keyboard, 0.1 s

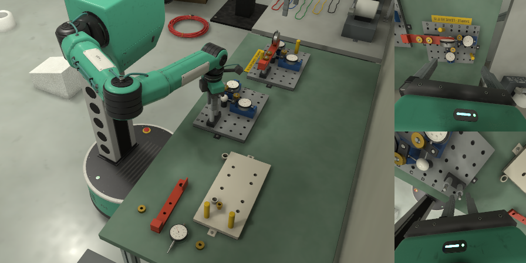R 52 906 1050, 0 100 0, 33 0 -94, 27. L 392 755 1499, 0 100 0, 53 0 85, 110. Base. Camera 1028, 0 71 71, 100 0 0

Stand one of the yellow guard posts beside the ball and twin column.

R> a1 r12 s12 z11
